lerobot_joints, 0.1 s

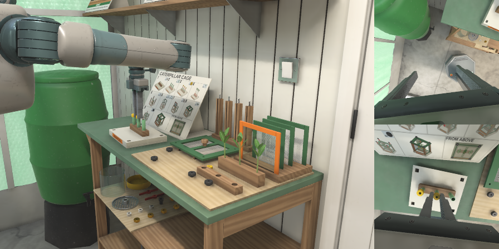R joints 82 25 -89 93 -97 87 -86, 627 -90 107, 0 0 -100, -43 -90 0, 21. L joints 110 79 -83 128 -69 108 -127, 397 420 338, 0 0 -100, 0 -100 0, 128. Torso joints 783. Base. Camera -484 -1012 456, 83 50 -26, 52 -86 0
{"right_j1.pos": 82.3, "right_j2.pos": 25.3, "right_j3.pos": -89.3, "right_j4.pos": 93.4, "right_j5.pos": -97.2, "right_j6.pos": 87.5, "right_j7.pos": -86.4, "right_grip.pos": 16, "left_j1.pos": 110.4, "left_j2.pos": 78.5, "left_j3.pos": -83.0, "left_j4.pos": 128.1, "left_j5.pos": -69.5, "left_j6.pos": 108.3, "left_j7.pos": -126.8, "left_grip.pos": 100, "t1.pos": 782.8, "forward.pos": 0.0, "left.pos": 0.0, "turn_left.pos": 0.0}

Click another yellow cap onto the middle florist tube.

{"right_j1.pos": 81.8, "right_j2.pos": 25.2, "right_j3.pos": -89.6, "right_j4.pos": 93.1, "right_j5.pos": -97.7, "right_j6.pos": 87.0, "right_j7.pos": -86.6, "right_grip.pos": 9, "left_j1.pos": 110.4, "left_j2.pos": 78.5, "left_j3.pos": -83.0, "left_j4.pos": 128.1, "left_j5.pos": -69.5, "left_j6.pos": 108.3, "left_j7.pos": -126.8, "left_grip.pos": 100, "t1.pos": 782.8, "forward.pos": 0.0, "left.pos": 0.0, "turn_left.pos": 0.0}
